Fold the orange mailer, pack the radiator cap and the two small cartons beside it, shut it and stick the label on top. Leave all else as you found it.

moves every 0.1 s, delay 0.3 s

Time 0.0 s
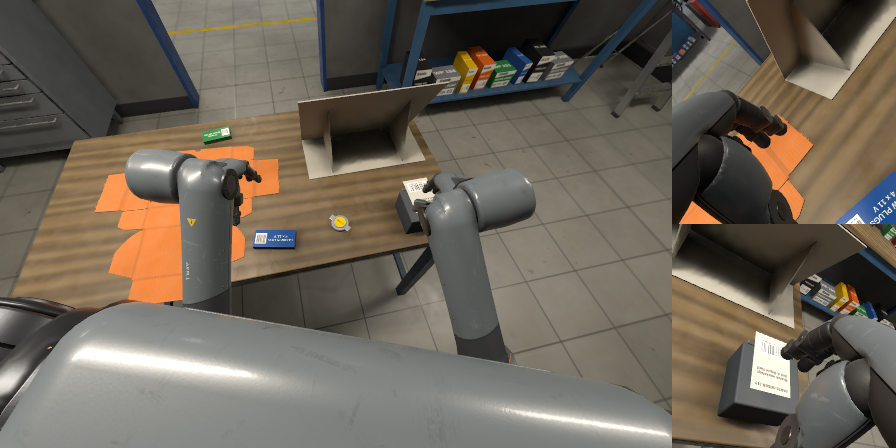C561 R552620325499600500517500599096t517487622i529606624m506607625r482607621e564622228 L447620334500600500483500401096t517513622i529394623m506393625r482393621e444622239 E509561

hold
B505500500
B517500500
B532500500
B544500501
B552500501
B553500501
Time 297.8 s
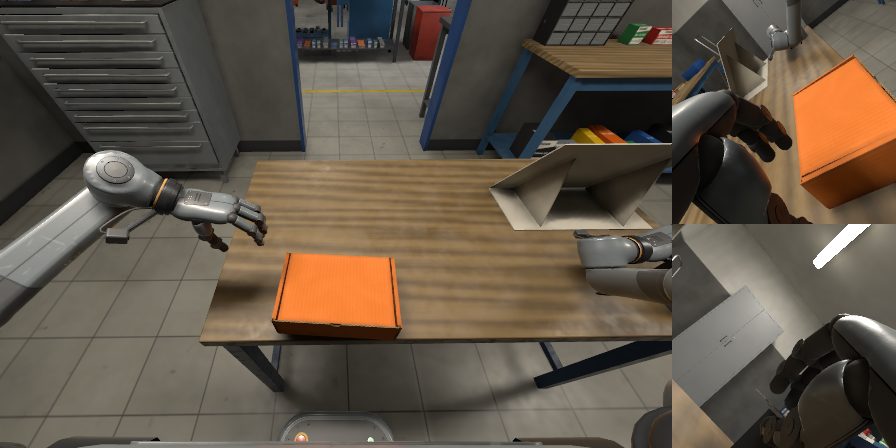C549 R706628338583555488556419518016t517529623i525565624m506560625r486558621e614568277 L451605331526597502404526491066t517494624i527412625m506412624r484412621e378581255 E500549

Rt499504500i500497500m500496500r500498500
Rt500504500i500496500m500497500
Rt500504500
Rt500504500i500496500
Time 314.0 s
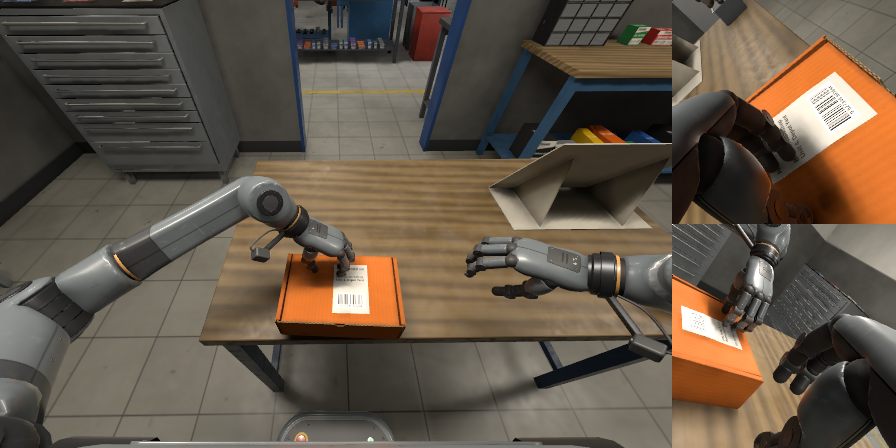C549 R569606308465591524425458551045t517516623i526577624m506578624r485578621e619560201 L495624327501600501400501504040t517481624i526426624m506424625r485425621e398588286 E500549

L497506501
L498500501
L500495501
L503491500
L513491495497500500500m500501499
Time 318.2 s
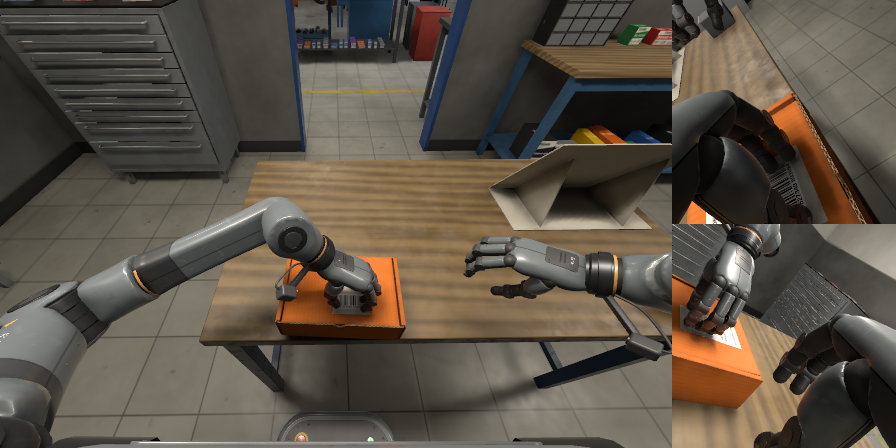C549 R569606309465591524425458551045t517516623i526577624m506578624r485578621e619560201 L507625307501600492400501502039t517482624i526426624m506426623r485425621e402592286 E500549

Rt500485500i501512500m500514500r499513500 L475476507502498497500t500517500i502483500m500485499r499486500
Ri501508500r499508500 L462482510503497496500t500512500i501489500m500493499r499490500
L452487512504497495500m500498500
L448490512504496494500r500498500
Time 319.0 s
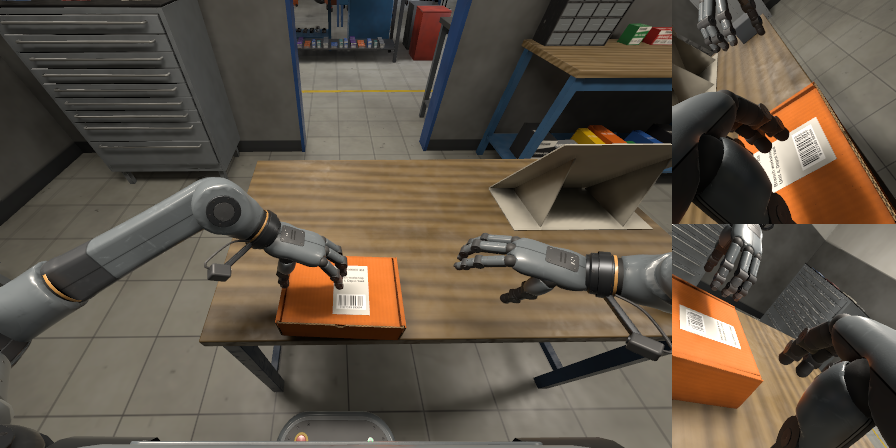C549 R569606308465591524425458551090t517493623i528600625m506600625r483600621e619560201 L485611313509600498400509496090t517507623i528401625m506400624r483400621e385583271 E500549

L446494504501495494500e490491457
L446494504501495494500e495496461
L449494504500496495500
L469497503500498497500
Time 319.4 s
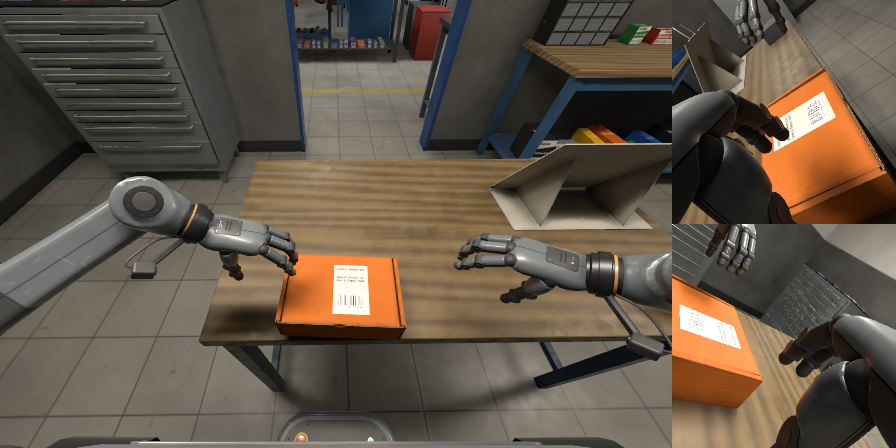C549 R569606308465591524425458551090t517493623i528600625m506600625r483600621e619560201 L462607316518598502402518491090t517507623i528401625m506400624r483400621e375577250 E500549

L490500501
hold
L500500500
hold
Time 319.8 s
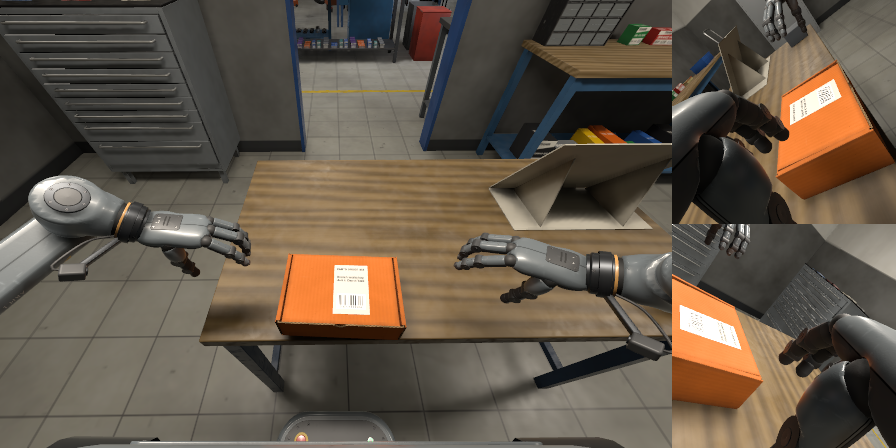C549 R569606309465591524425458551090t517493623i528600625m506600625r483600621e619560201 L444605318526597504405526485090t517507623i528401625m506400624r483400621e374576237 E500549

hold
R500499499 L499501500
R500499498
hold
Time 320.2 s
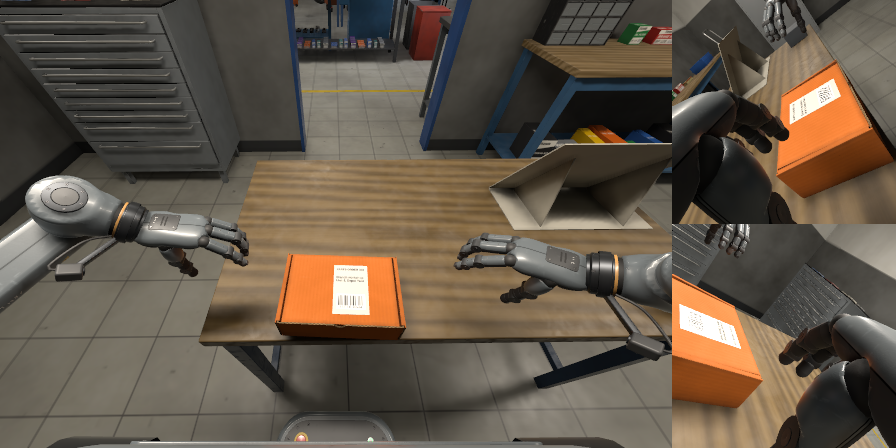C549 R569606308465591524425458551090t517493623i528600625m506600625r483600621e619560201 L443605318526597504405526486090t517507623i528401625m506400624r483400621e373576237 E500549

hold
hold
hold
hold
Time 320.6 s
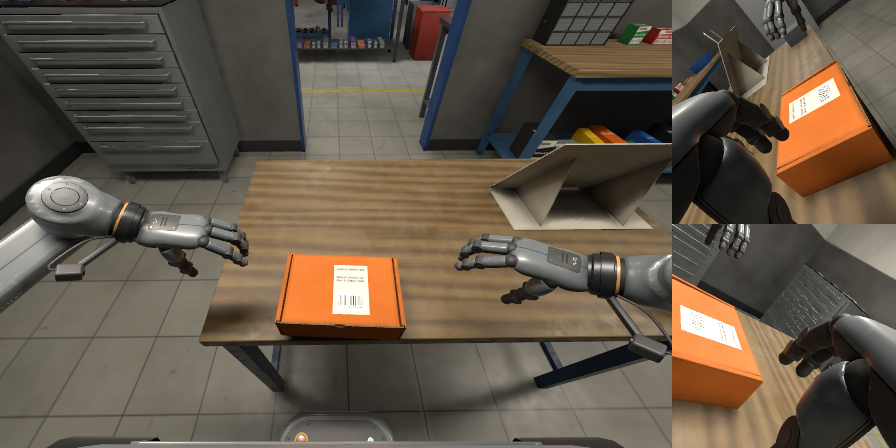C549 R569606308465591524425458551090t517493623i528600625m506600625r483600621e619560200 L443605318526597504404526486090t517507623i528401625m506400624r483400621e374576237 E500549

hold
hold
hold
hold
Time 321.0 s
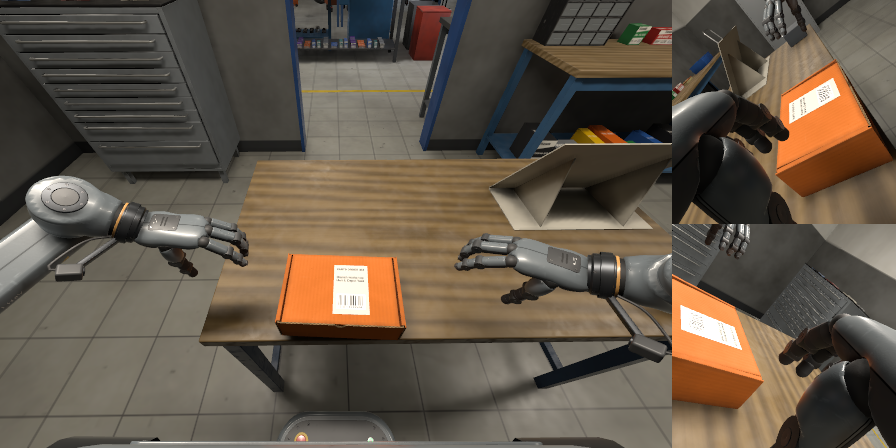C549 R569606308465591524425458551090t517493623i528600625m506600625r483600621e619560200 L443605318526597504405526486090t517507623i528401625m506400624r483400621e374576237 E500549

hold
hold
hold
hold
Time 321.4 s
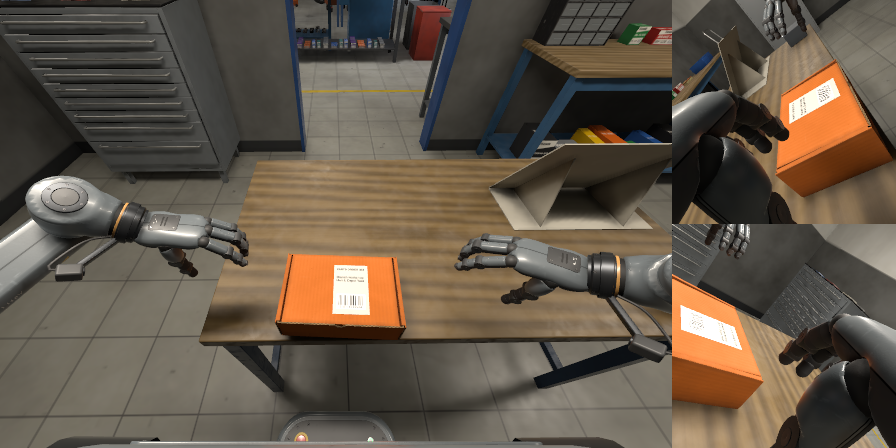C549 R569606308465591524425458551090t517493623i528600625m506600625r483600621e619560200 L443605318526597504405526486090t517507623i528401625m506400624r483400621e374576237 E500549

done
